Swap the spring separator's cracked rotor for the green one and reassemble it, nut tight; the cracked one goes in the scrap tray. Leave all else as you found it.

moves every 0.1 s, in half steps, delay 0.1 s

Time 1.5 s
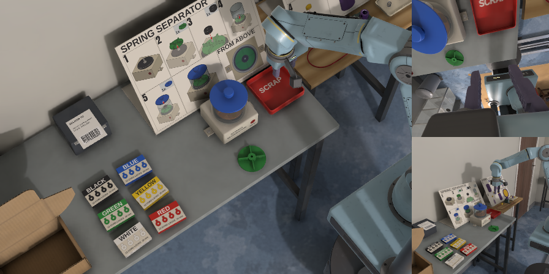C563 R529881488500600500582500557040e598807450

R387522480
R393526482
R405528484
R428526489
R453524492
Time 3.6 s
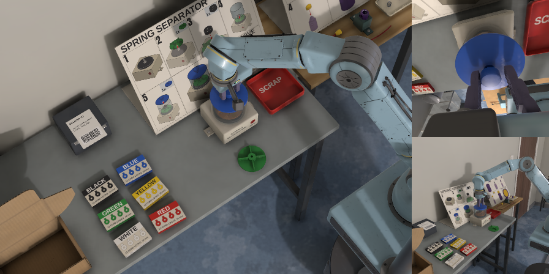C563 R500900485500600500582500557034e573823458

hold
hold
hold
hold
hold
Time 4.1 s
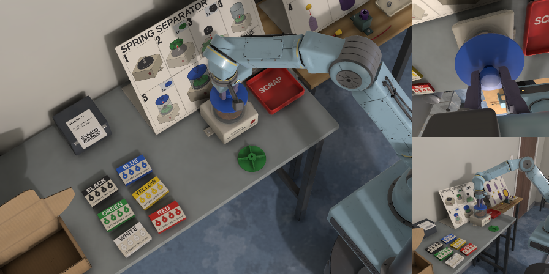C563 R500900485500600500582500557026e573823458

hold
R495474496
R486448489
R460438467
R429446444
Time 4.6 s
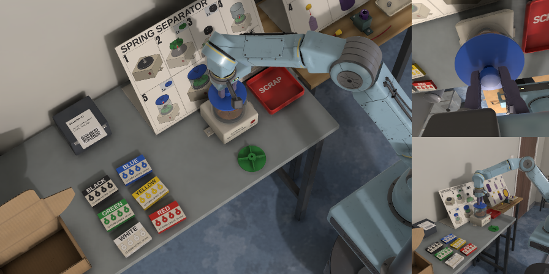C563 R498893483500600500582500557026e572823456

R410474427500498500500
R408510426
R418554436
R434588448
R453612462
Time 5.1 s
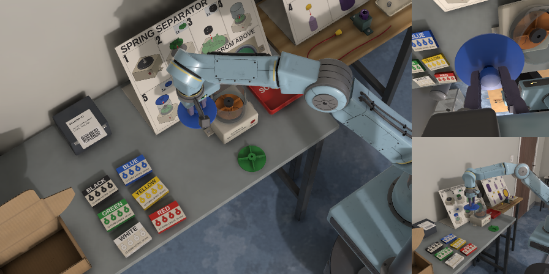C563 R476895466500600500582500557026e554837449

R466622475
R481624486
R490616493
R498584496499502502500
R501556498
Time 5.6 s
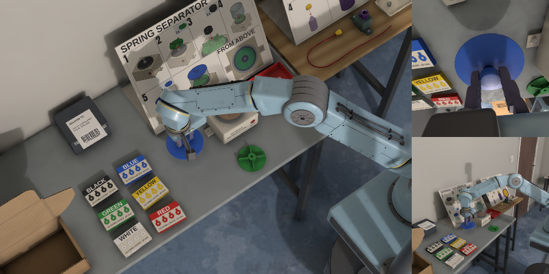C563 R469926460500600500582500557026e546849449

R500528500
hold
hold
R502502501500500500514
hold
